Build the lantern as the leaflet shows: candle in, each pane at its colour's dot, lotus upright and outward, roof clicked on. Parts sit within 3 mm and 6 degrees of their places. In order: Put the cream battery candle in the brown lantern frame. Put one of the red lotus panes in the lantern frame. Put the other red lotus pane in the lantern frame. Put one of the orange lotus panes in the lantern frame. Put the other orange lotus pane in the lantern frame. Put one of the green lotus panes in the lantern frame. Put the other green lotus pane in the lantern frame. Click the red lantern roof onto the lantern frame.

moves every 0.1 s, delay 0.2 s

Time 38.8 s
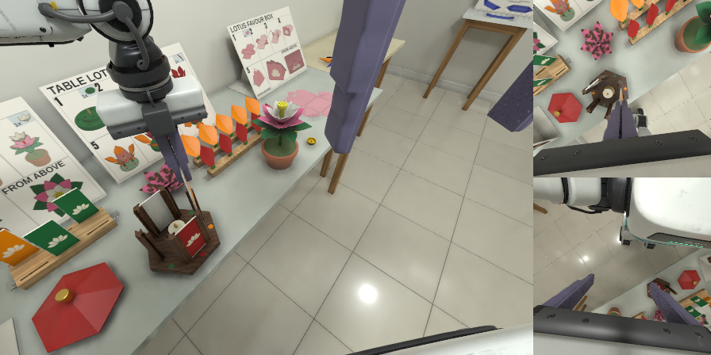C548 R530526286500600500402500481128e601482278 L461583323500600500591500542002e402509276

L500537500
L500536500
L500532500
L500526500
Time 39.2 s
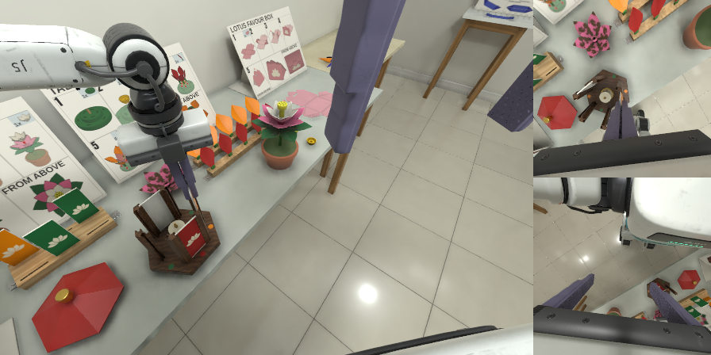C548 R530526286500600500402500481128e601482278 L461598323500600500591500542002e402516279

L500517500
L500508500
L500503500
hold
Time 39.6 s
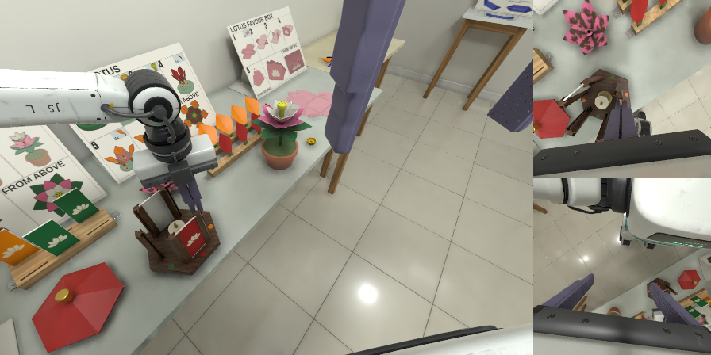C548 R530526286500600500402500481128e601482278 L461608323500600500591500542002e402520280

hold
L500500500500500500520
hold
hold
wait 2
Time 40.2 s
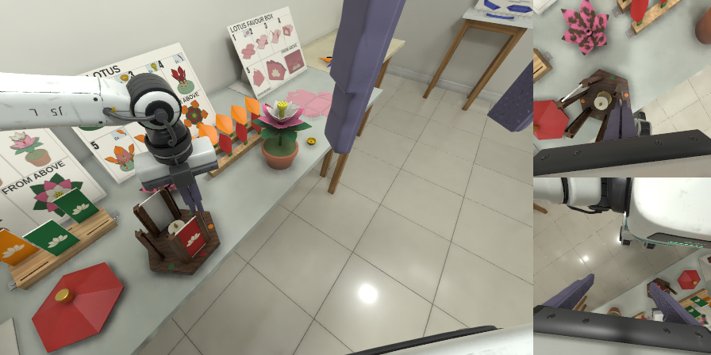C548 R530526286500600500402500481128e601482278 L461608323500600500591500542002e402520280

hold
L500499500
L500493500
L500485500e501489498
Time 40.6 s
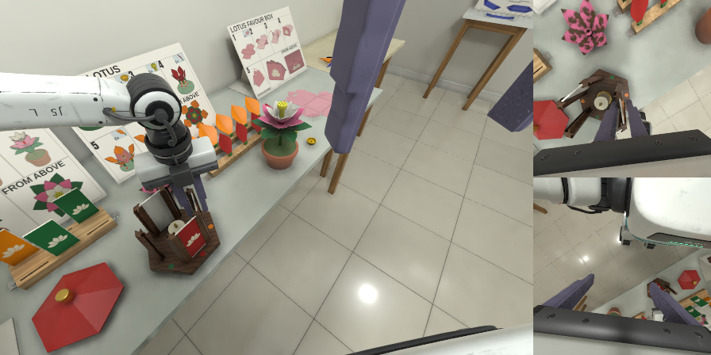C548 R530526286500600500402500481128e601482278 L461608323500600500591500542022e402520280

L500475500
L498469500500499500500
L489477498500494500500
L477490495500487500500
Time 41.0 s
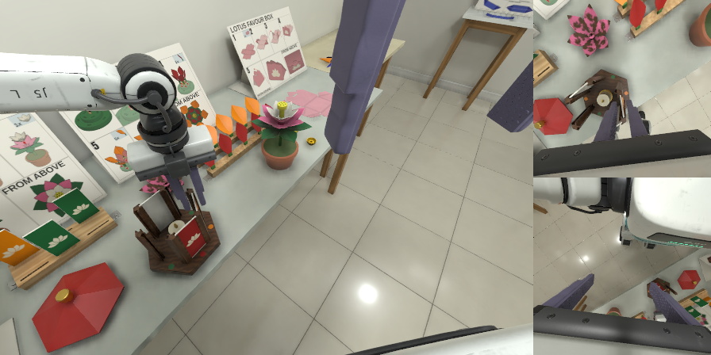C548 R530526286500600500402500481128e601482278 L460599323500600500590500543022e402515278

L460498492500477500500
L444500490500468500500
L436500488499463500500
L434500487499461500500e466501461
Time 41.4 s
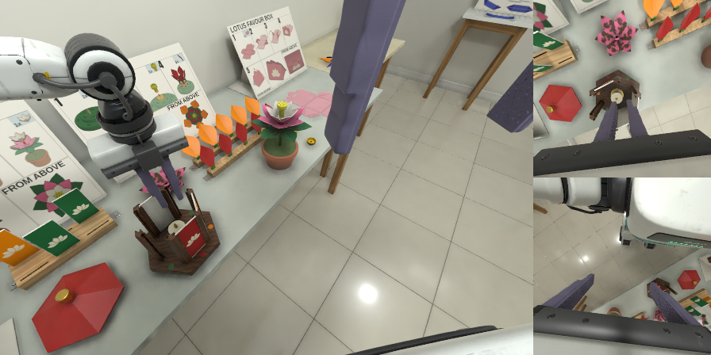C548 R530526286500600500402500481128e601482278 L444596319500600501571499570022e390513268

L434500487500461501500
L434500487500461501500
L433500488499461500500
L433500488499461500500
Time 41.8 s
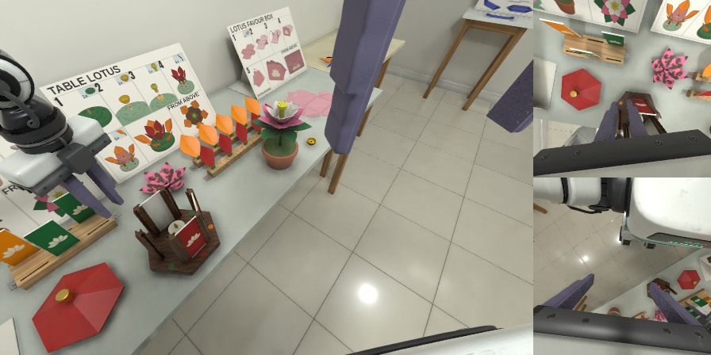C548 R530526286500600500402500481128e601482278 L414596313500600501519499598022e376516250

L434501487499462501500e486508468
L434500487500462501500e489507471
L434500488500462501500e491509474
L437500488500463501500e494508481
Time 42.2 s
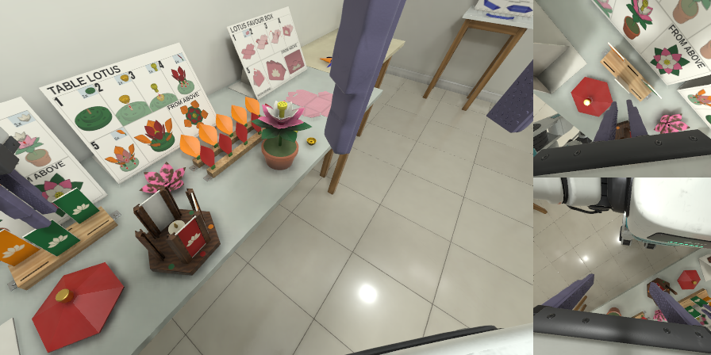C548 R530526286500600500402500481128e601482278 L385596308501600500460500592022e369520234

L449500491499470501500e497506489
L464499494500480501500e498507494
L481500497500490501500e498507497
L494500499500496501500e499504500
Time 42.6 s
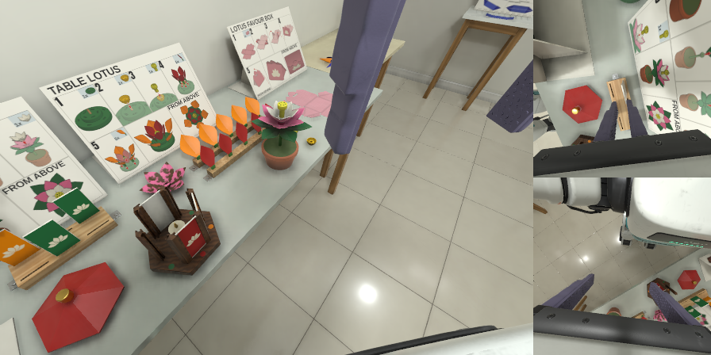C548 R530526286500600500402500481128e601482278 L363596303501600500424501565022e367523228

Le500500501
L500500501
hold
hold
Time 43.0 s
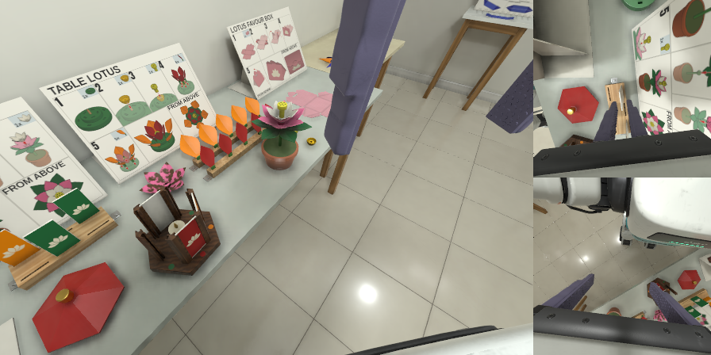C548 R530526286500600500402500481128e601482278 L361596303500600500422500562022e366525228

L500503500
L501507500
L500516499
L500525499500501500500
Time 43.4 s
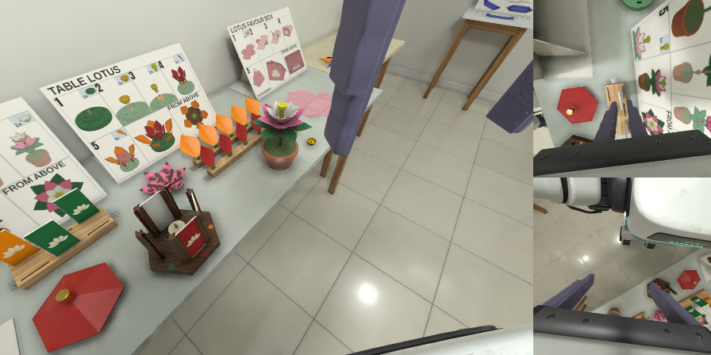C548 R530526286500600500402500481128e601482278 L361598303500600500422500562022e366525228

L500530500
L500529500
L500520500
L500510500500500500478
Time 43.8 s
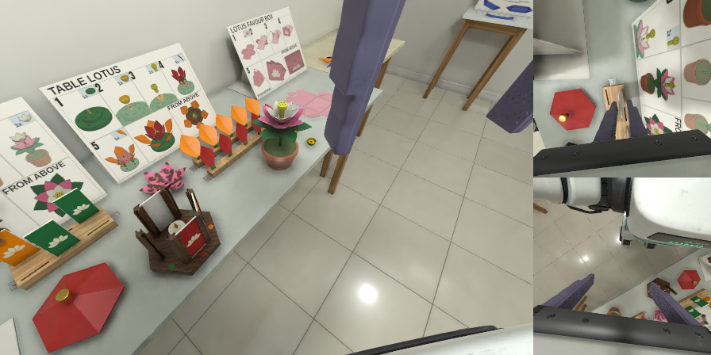C548 R530526286500600500402500481128e601482278 L361609303500600500422500563022e366528229

L500504500
hold
hold
hold
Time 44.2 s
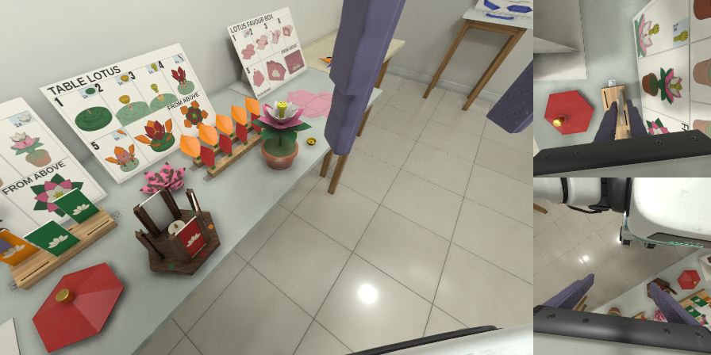C548 R530526286500600500402500481128e601482278 L361612303500600500422500563002e366528230

hold
L500499500
L500494500
L500486500
L500469500
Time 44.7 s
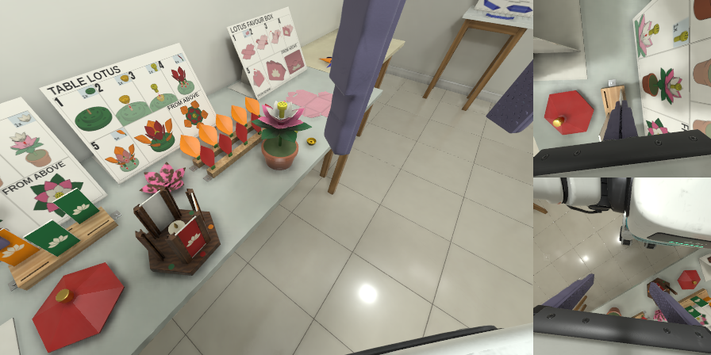C548 R530526286500600500402500481128e601482278 L361611303500600500422500563002e366528229

L500452500e501487496
L501441500e502483498
L501439500
L503450500499501500500
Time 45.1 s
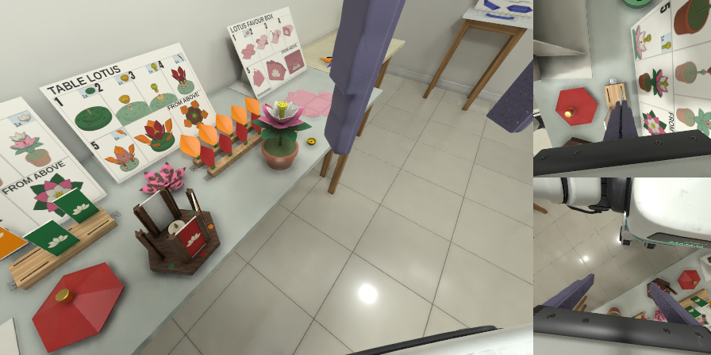C548 R530526286500600500402500481128e601482278 L361592303500600501422500563002e367523227

L507465501499505500500
L519482503499515500500
L533494504500526500500
L544500504500535500500
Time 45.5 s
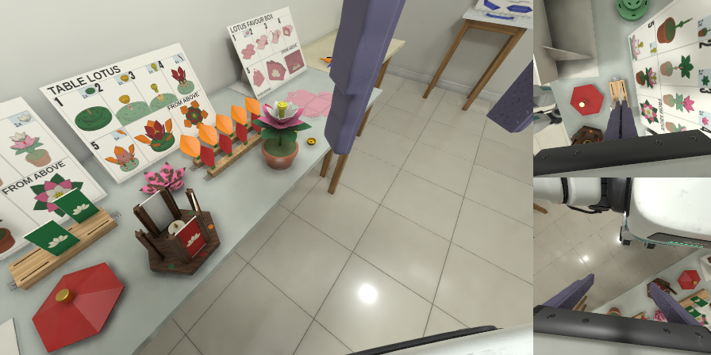C548 R530526286500600500402500481128e601482278 L365576303500600500430500571002e368519229

L551500505500541500500e504492510
L554500505500543499500
L555500505500543499500
L554501505500543499500
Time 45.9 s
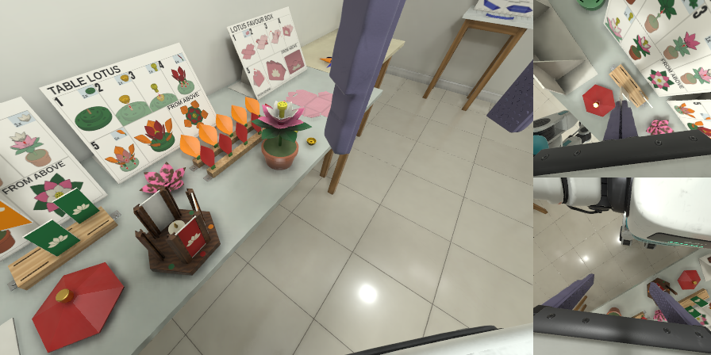C548 R530526286500600500402500481128e601482278 L390576306499600500490500599002e369516233

L554500505500543499500
L555500505500543499500e512489524
L554500505500543499500
L552500505500542499500
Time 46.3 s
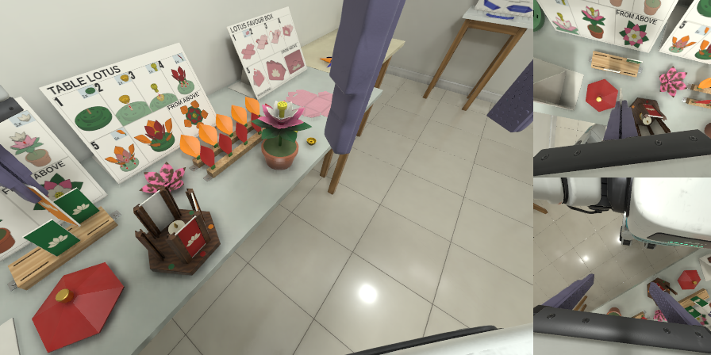C548 R530526286500600500402500481128e601482278 L411576308499600500546500589002e373513243

L549500504500539499500
L538500504500530500500
L525500503500519500500
L512500501500509499500
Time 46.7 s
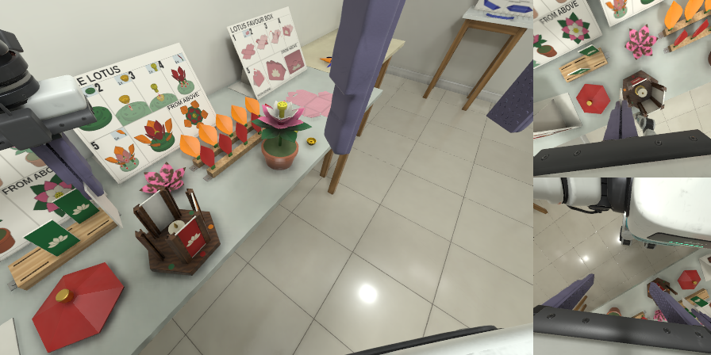C548 R530526286500600500402500481128e601482278 L431576310499600500587501549002e381510255

L503500500500503499500
L500500500
hold
hold
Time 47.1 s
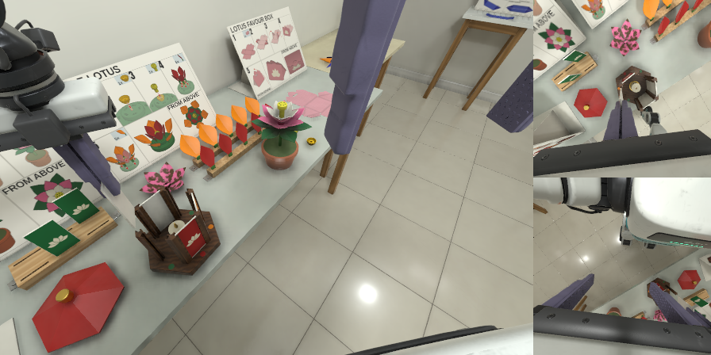C548 R530526286500600500402500481128e601482278 L435576310500600500591500542002e382510257

L499501501
L499502501
L500505501500499500500
L500507501
L500509500
